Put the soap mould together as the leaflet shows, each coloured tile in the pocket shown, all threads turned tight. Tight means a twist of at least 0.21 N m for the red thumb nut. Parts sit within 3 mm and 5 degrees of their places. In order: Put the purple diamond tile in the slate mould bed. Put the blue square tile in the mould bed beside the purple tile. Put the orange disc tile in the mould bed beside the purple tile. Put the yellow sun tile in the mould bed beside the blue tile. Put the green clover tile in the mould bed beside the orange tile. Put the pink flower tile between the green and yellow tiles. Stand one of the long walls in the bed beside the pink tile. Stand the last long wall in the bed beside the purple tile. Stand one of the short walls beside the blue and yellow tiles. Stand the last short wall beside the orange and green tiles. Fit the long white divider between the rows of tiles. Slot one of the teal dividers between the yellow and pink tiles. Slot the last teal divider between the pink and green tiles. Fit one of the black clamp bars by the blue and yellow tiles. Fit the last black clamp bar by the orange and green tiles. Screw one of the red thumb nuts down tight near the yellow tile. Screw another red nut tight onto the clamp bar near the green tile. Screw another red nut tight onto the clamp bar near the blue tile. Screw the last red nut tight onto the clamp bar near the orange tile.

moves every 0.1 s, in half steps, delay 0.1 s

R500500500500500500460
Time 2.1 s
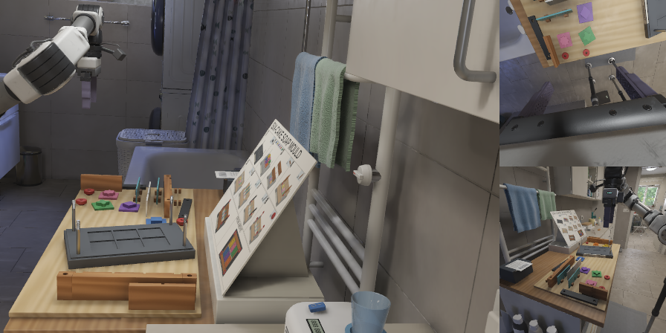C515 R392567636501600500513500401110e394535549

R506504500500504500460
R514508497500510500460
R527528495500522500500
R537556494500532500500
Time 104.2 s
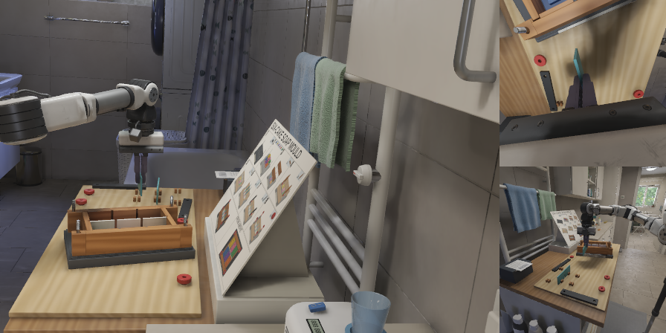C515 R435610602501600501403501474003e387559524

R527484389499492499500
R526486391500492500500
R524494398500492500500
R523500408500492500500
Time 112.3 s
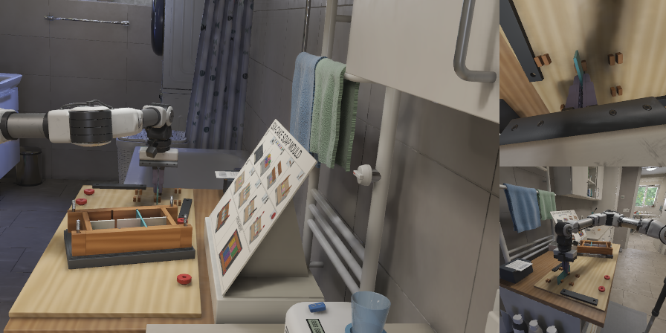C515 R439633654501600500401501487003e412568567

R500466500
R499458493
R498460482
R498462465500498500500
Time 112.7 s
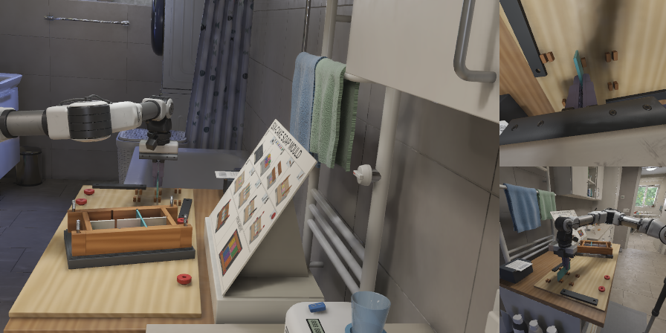C515 R438626654501600500401501487003e411565567

R498464448500496500500
R495468428500494500500
R495470414499494501500
R492472403499494501500
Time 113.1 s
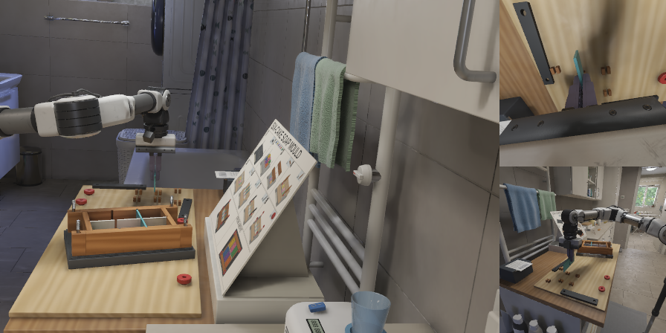C515 R438619641502600501401502484003e408561557

R492474397499494501500e457498413
R492478391500492500500
R493480393500492500500
R492480391499492501500
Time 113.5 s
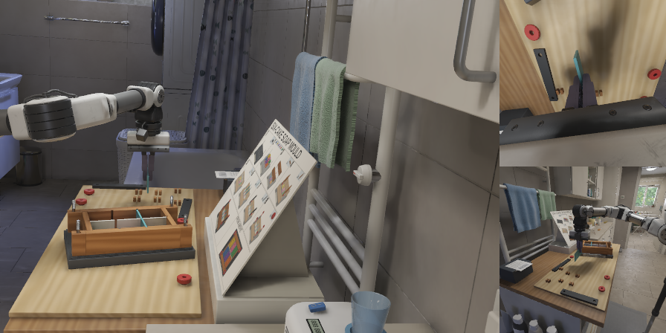C515 R436614620502600501402502479003e399560539

R492480391499492501500
R492482391499492501500
R493482393500492500500
R493484393500492500500
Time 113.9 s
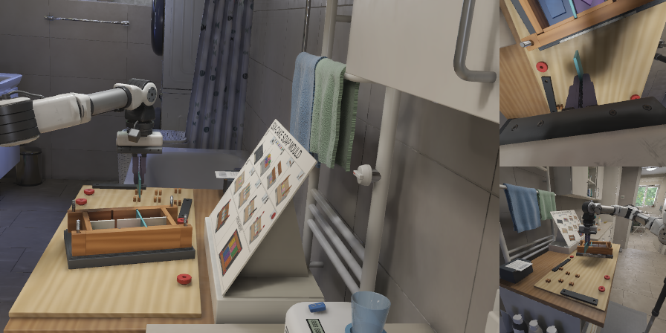C515 R434610597501600500404501473003e386560523

R495484391500494500500
R493488390499494501500
R492490394499492501500
R493496404499492501500
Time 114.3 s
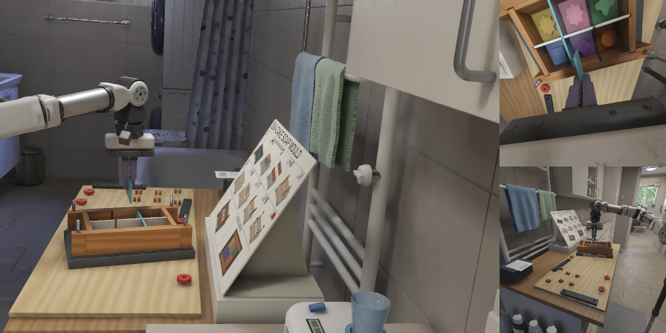C515 R433607574501600500405501468003e371561511

R495502414499494499500
R496510429499496499500
R495518445500496500500
R498524465
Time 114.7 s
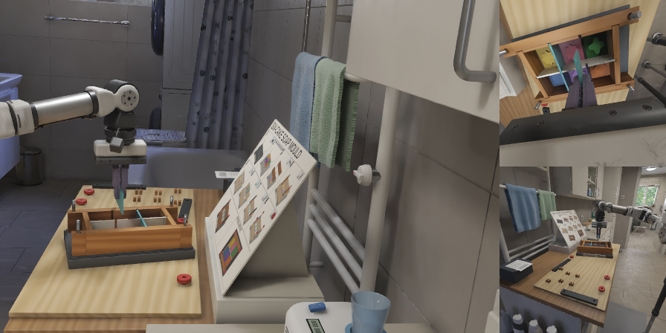C515 R432608557501600500407501464003e359564505

R500526480
R500516492
R500506497
hold
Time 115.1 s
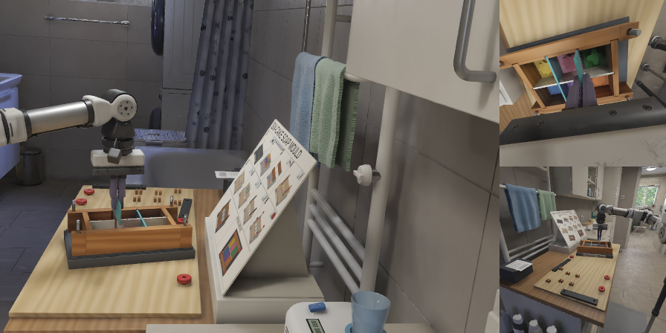C515 R431612553501600500407501463003e356566503

hold
R500506500
R499510501
R499512501
R500512500
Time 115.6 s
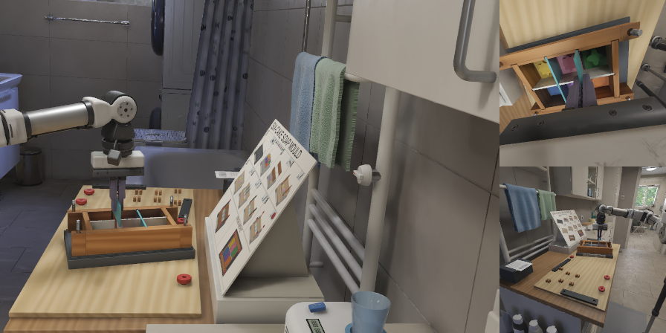C515 R431613553501600500407501463003e356567503

R500516500
R500522500
R500532500
R500540500
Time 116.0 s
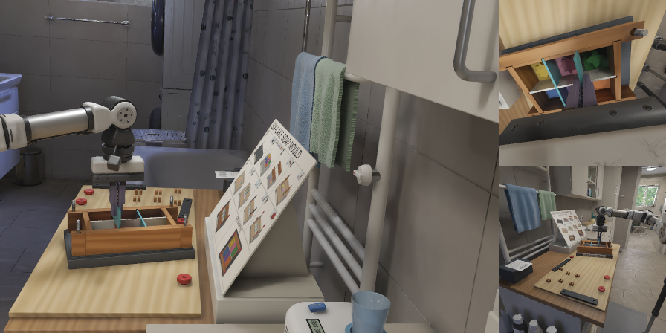C515 R431616553501600500407501463003e356569503

R500542500
R500538500
R500526500
R500516500
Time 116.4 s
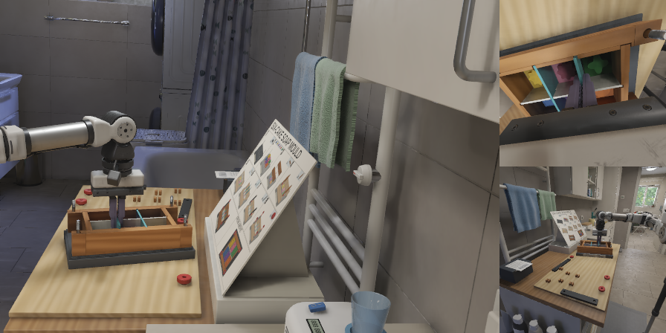C515 R431625553501600500407501463003e356573502

hold
hold
R500504500500500500510
hold
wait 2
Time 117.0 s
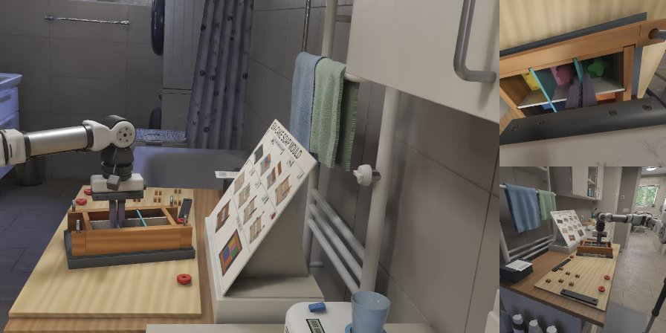C515 R431626553501600500407501463003e356574502

hold
hold
R501496501500500500527
R500478503
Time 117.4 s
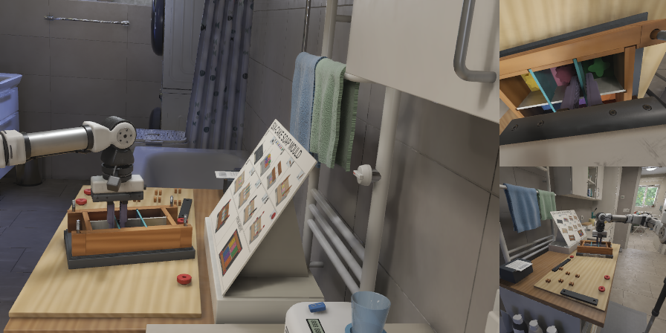C515 R431627553501600500407501463013e356574502

R501460504
R504448510500502500500
R509446517
R512452522500504500500
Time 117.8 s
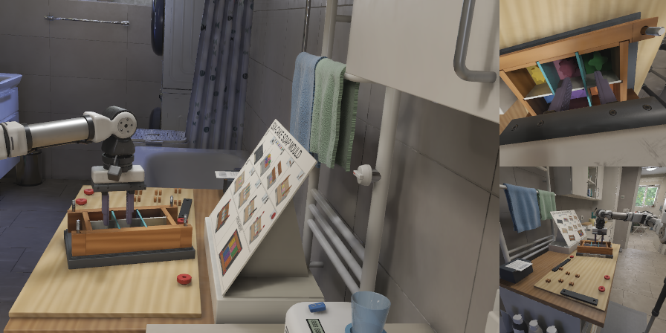C515 R432620554501600500407501464040e357570503

R516458530499504501500
R519464538500506500500
R522468544500506500500
R523476551500508500500
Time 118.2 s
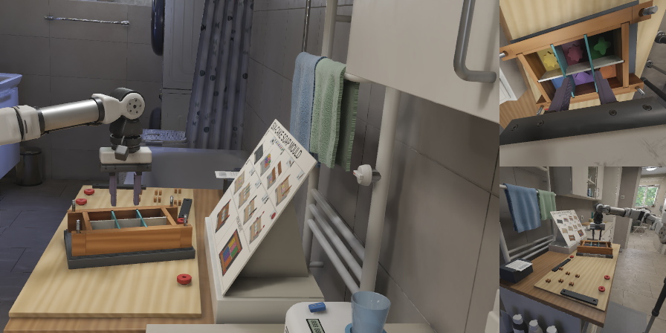C515 R435611560501600500406501467040e363565506

R527482555500510500500
R530490560500510500500
R532494565500510500500
R532498568500510500500
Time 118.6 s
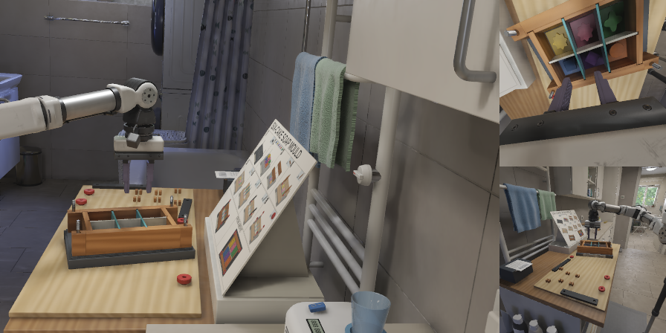C515 R441607572501600500404501473040e372561512

R532502565500510500500
R526506551500508500500
R520506539500506500500
R522508544501506499500
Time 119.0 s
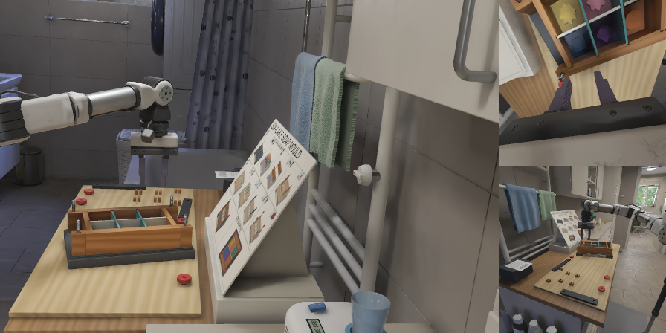C515 R447607585500600499402500480040e383559521

R528512558501508499500
R532518568500510500500
R533522569500512500500
R532526565500510500500
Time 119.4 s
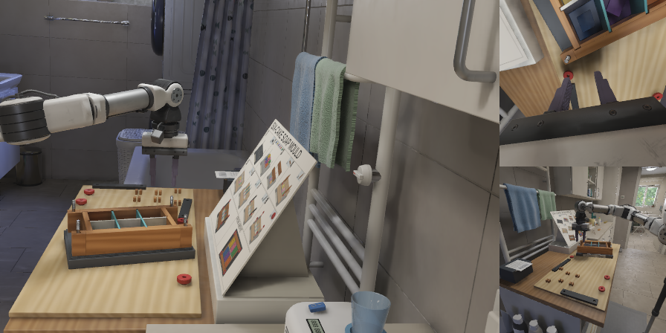C515 R452609596501600500401500485040e391560529

R530530560501508499500e540518550
R526536553500508497500e534522545
R522538546499508499500
R519542538500506500500
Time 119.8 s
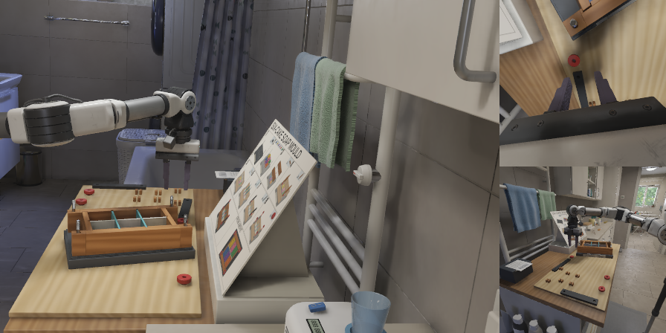C515 R458616609501600500400501492040e400563539

R514546531501504499500
R513552524501504499500
R507554518
R504550513500502500500
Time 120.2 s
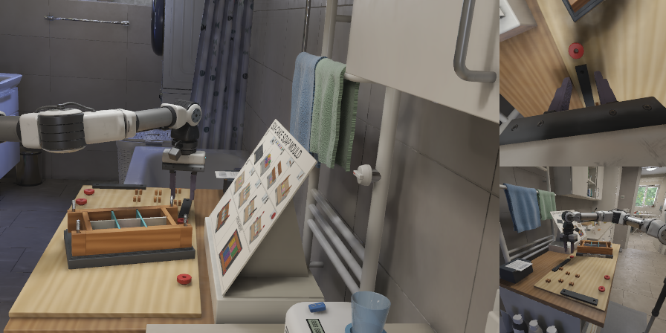C515 R462625615501600500400501496040e404568545

R503540506
R501522501
R500508500
hold
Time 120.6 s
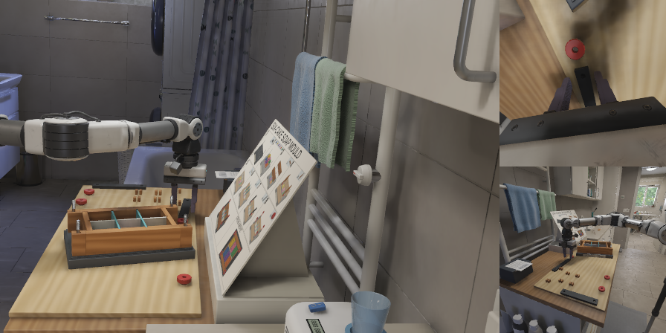C515 R463633617501600500400501497040e405572546

hold
R500510500
R500520500
R500524500
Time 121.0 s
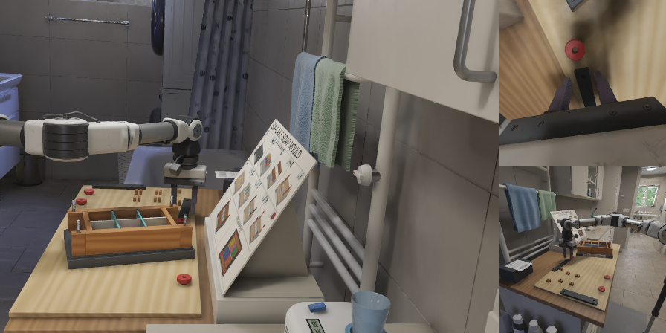C515 R462635617501600500400501497040e405572546

R500520500
R500512500
hold
hold
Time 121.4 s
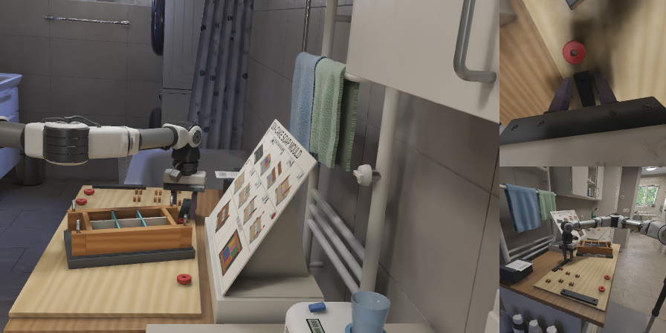C515 R463638617501600500400501497040e405574546

R500500500500500500460
hold
hold
hold
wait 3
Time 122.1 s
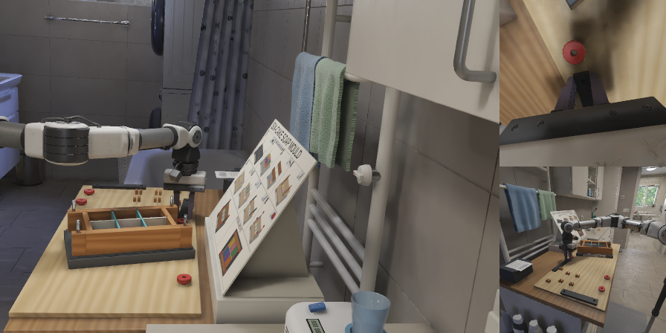C515 R463638617501600500400501497025e405574546

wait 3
R500482500
R500464500
R501448496
R501444490
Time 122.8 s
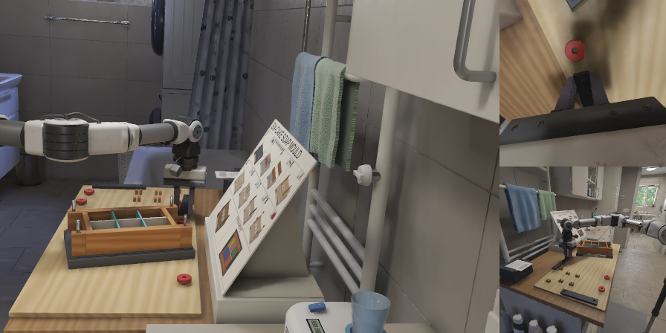C515 R462634617501600500400501497025e405572546

R501444479500498500500
R504446470500494500500
R505450458500492500500
R507456450501492501500
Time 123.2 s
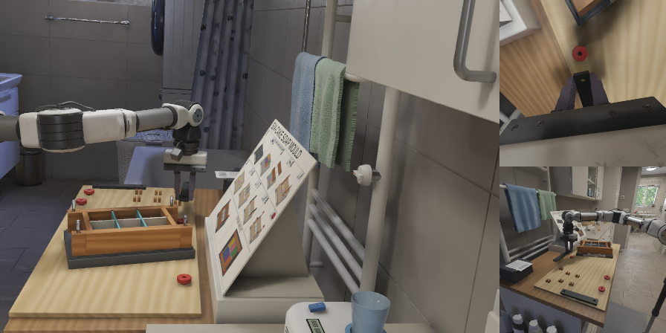C515 R463622612501600500400501494025e403567544

R508460441500492500500
R509462431500490500500
R509464422500488500500
R510468418500486500500
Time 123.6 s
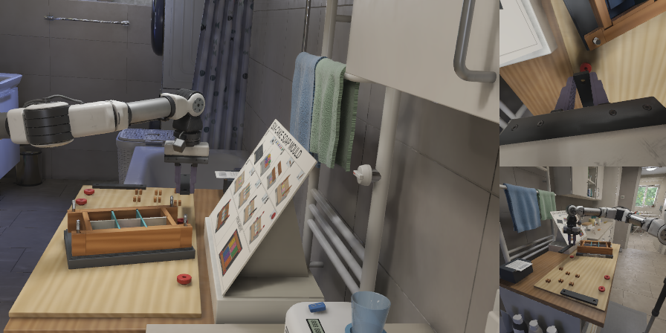C515 R465614599501600500401501487025e399563538

R509476431500488500500
R508484446500492500500
R505488455499494501500
R508488449499492501500
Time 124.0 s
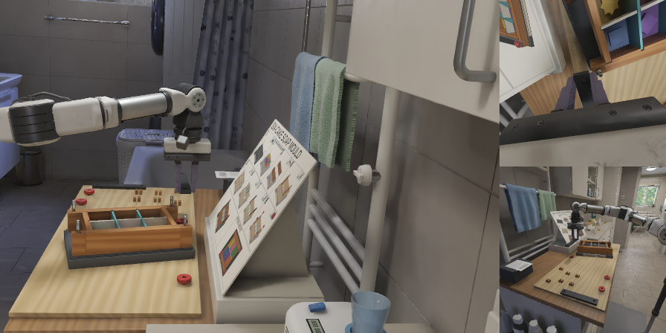C515 R466609585501600500402501480025e394561532

R509486431500490500500
R510484412500486500500
R512488408500486500500
R512494416500486500500
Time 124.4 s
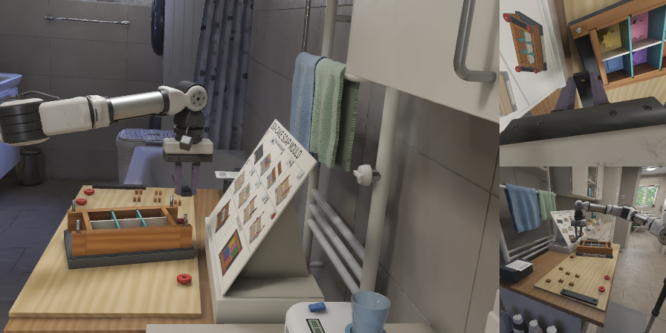C515 R468606570500600500404500471025e390560527

R509506431499490499500
R508514443499492499500
R504522465500494500500
R503526480
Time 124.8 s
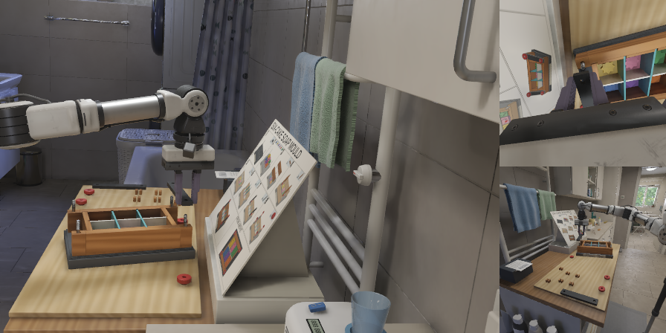C515 R470608556501600499406501465025e386561523

R501518493
hold
R500500500
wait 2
R500506500
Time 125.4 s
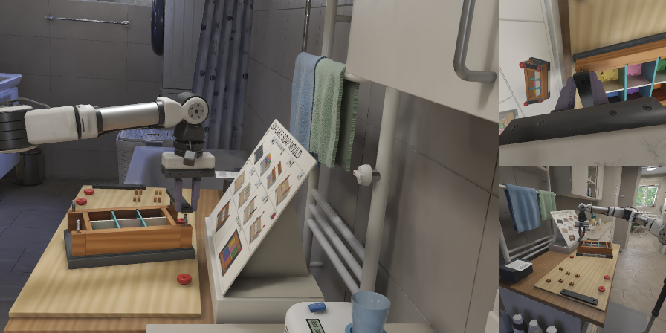C515 R470611555501600499407500464025e386563522

R500510500
R500512500
R500510500
R500514500
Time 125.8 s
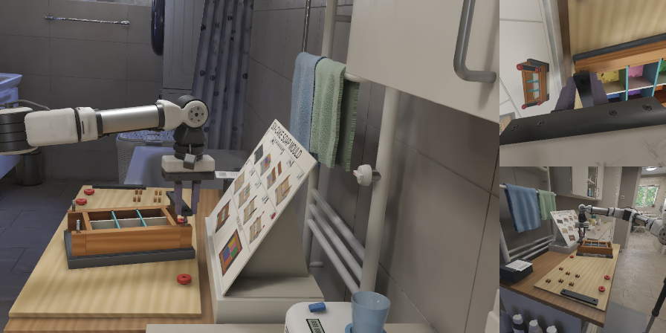C515 R470613555501600499407500464025e386564522

R500520500
R500526500
R500528500
R500520500
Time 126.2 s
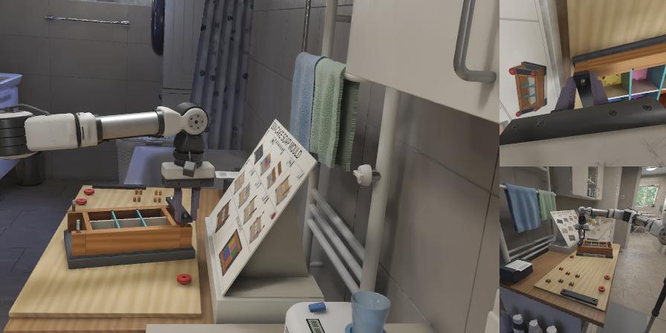C515 R470617555501600499407500464025e386566522

R500512500
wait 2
R500502500500500500510
R500502500500500500509
hold
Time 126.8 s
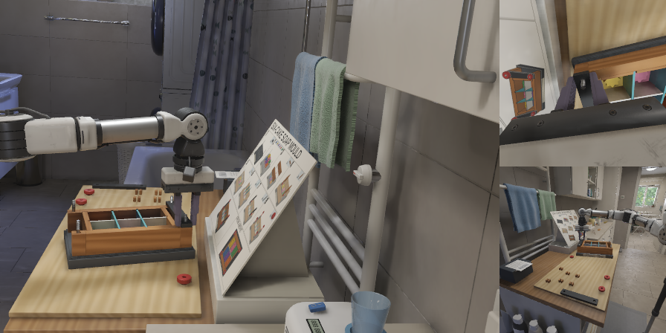C515 R470619555501600499407500464025e386567521

hold
hold
hold
R500496500
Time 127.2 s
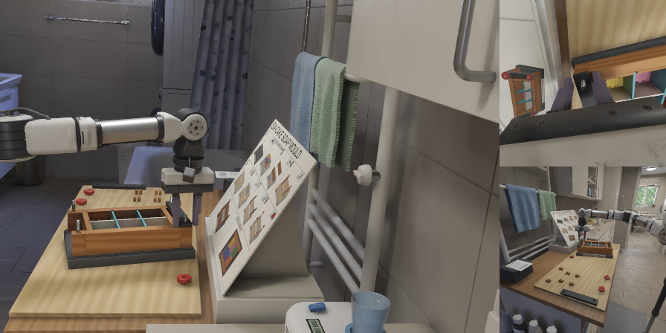C515 R470620555501600499407500464034e386568521

R499482501
R497466506500498500500
R493458513500494500500
R488460521500492500506
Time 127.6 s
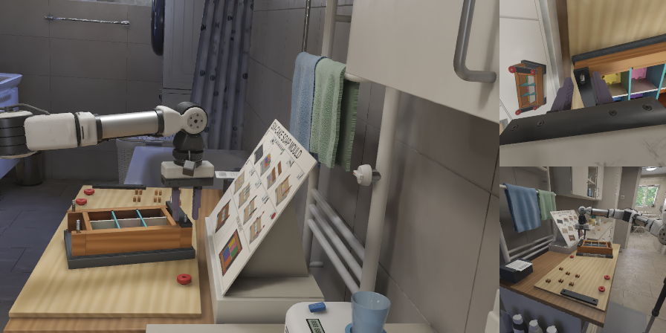C515 R470615555501600499407500463034e386566522

R482464533500490500500
R478472543500488500500
R471480553500484500500
R467486560500480500500
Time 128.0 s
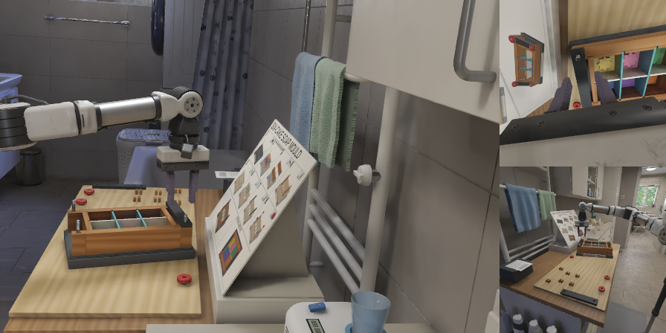C515 R466608563501600499410501456040e385562522

R463494570500478500500
R458502577501476501500
R453508585501474501500e513508510
R449512593501470501500e517510514
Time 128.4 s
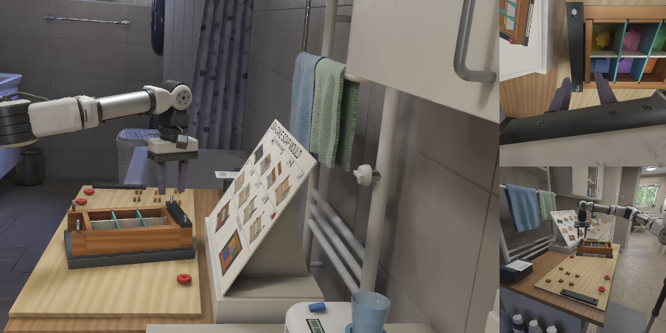C515 R458607578501600500419501442040e385561523

R447516597500468500500e521512518
R447518600500470500500
R447520600500470500500
R447520600501468501500
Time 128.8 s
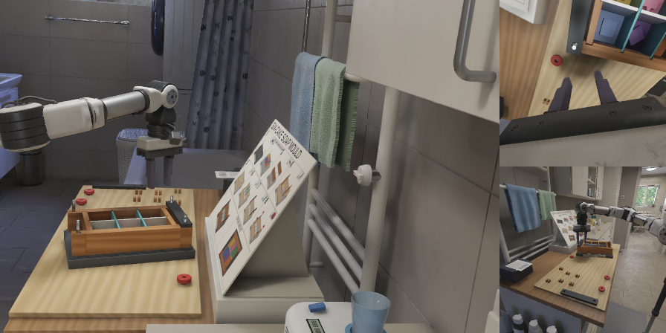C515 R447611598501600499433501425040e390563526

R446520598501468501500
R446518598500470500500
R447518600500470500500
R447518600500468500500
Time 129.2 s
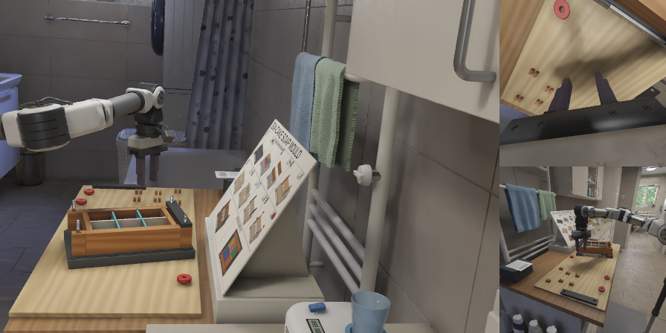C515 R436615619501600500452500412040e397564535

R447520600501468501500
R446520598501470501500
R447520600500470500500
R447520600500468500500
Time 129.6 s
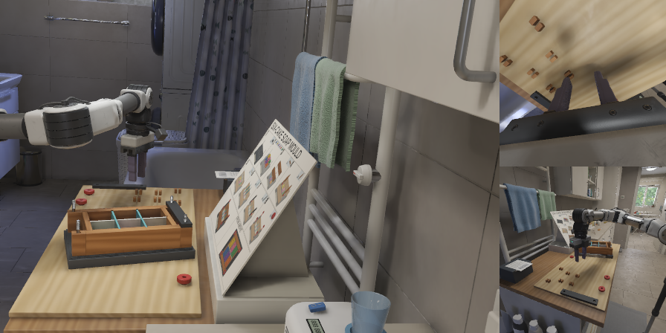C515 R425619640501600500473500404040e405565549

R447522600500468500500
R447524597503470500500
R449526595503470500500
R452528590500472500500
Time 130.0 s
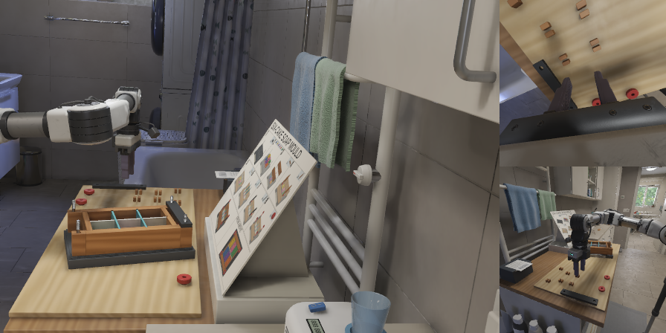C515 R414624661501600500495501400040e412566567

R458532580500476500500
R468534564501480499500
R478534543501486499500
R485530524501492501500
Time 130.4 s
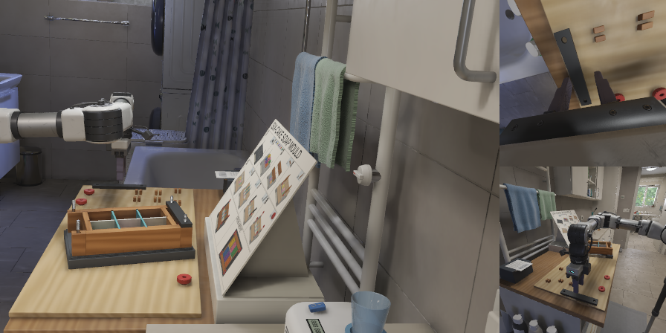C515 R406630676501600500512500401040e414569584

R493518510
hold
hold
R500510500
R501520501500498500500
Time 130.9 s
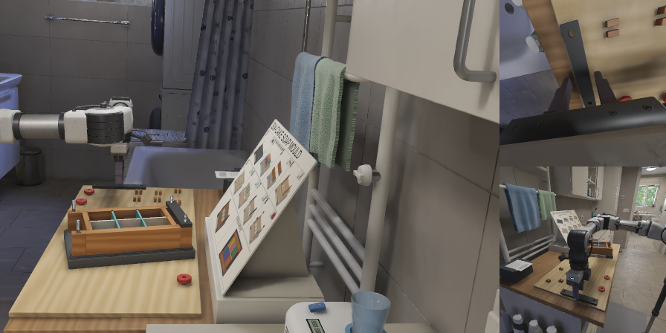C515 R404634678501600501514501401040e414572587

R501524501
R500520500
R500514500
hold
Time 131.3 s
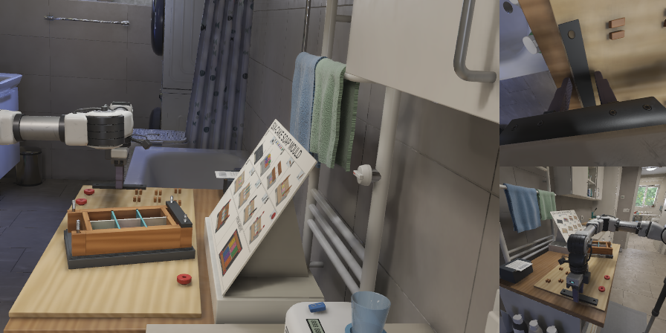C515 R404638678501600501515500401040e415574587

R500500500
R500498500501500499460
hold
hold
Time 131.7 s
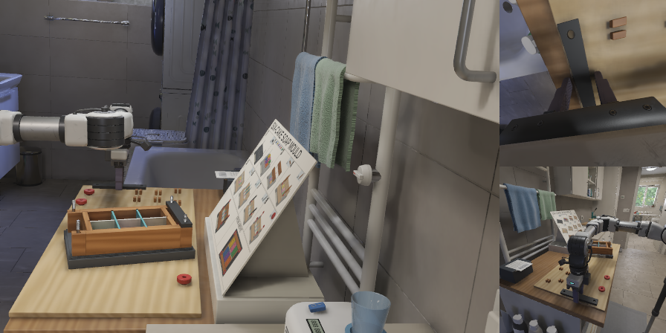C515 R404638678501600501515501401040e415574587

hold
hold
hold
hold
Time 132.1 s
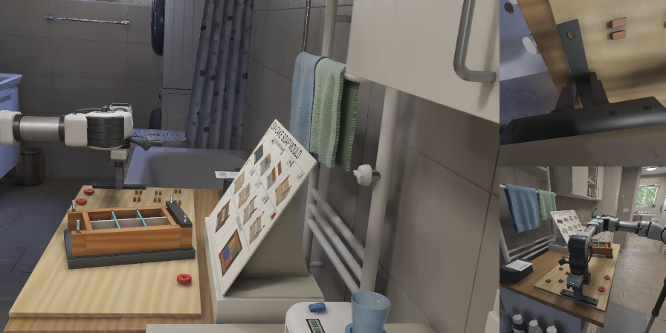C515 R404638678501600501515501401025e415574587

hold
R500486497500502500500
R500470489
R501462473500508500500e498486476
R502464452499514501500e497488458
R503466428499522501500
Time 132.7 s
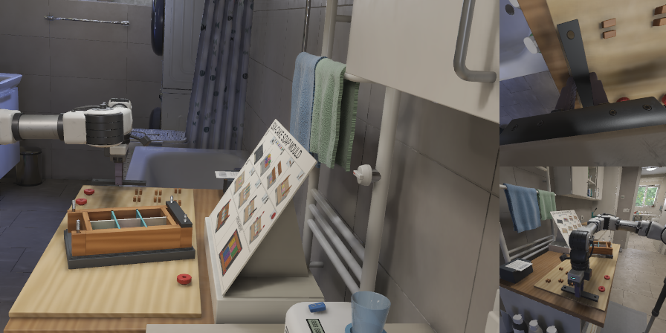C515 R404633676501600501513501401025e414572585

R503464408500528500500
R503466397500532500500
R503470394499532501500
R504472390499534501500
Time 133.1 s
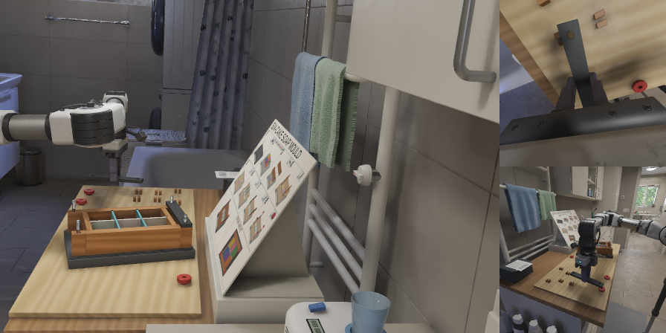C515 R405626658502600501494501400025e412568567

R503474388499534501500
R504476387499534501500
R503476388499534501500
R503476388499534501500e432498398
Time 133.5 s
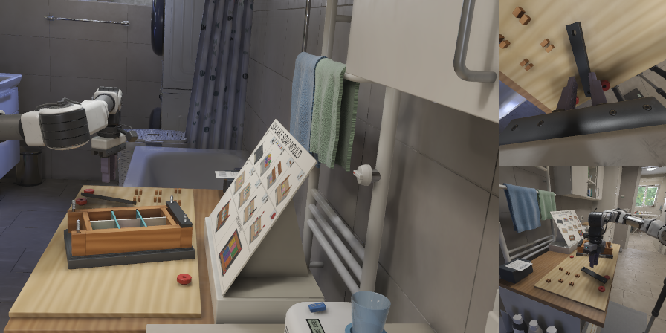C515 R406621635501600501470501405015e402565544

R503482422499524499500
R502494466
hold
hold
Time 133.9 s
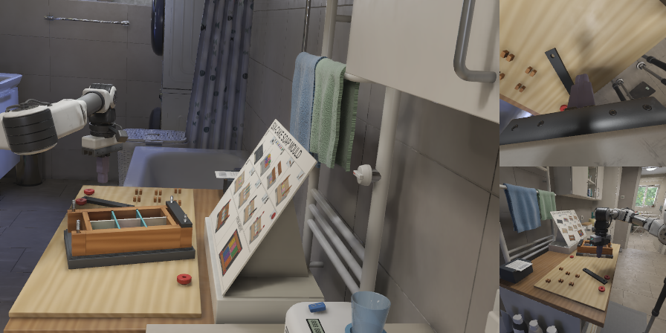C515 R406617619502600501454501411000e392564529

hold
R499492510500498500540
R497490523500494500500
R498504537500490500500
